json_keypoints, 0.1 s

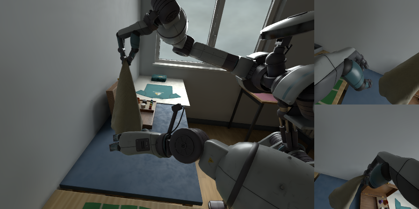R 802 94 1283, 15 -4 -99, 96 -24 15, 0, tips 21 48 154, 31 62 155, 5 59 154. L 734 313 1048, 34 -74 -58, -91 -42 0, 42, tips 21 -27 153, 30 -89 154, 6 -89 154. Base. Camera 626 728 1401, 4 -90 -44, -99 -8 7
{"right": {"points": [784.0, 98.7, 1401.8, 792.2, 96.4, 1281.7, 811.4, 91.7, 1284.7], "thumb": [21.3, 47.7, 153.7], "index": [31.0, 62.3, 154.9], "middle": [5.4, 59.4, 153.9]}, "left": {"points": [692.5, 402.1, 1117.1, 705.8, 300.1, 1048.0, 761.9, 326.3, 1047.8], "thumb": [21.0, -26.8, 152.9], "index": [29.7, -88.9, 154.4], "middle": [5.5, -89.4, 154.2]}, "base": [0.0, 0.0, 0.000]}

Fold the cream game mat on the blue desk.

{"right": {"points": [776.3, 103.8, 1400.4, 791.7, 96.0, 1281.3, 811.1, 93.3, 1285.6], "thumb": [23.0, 66.4, 147.2], "index": [29.2, 48.7, 150.0], "middle": [6.0, 55.2, 151.9]}, "left": {"points": [692.5, 402.1, 1117.1, 705.6, 300.1, 1048.0, 762.0, 326.4, 1047.8], "thumb": [21.2, -26.6, 152.9], "index": [29.7, -89.6, 154.4], "middle": [5.6, -89.4, 154.2]}}
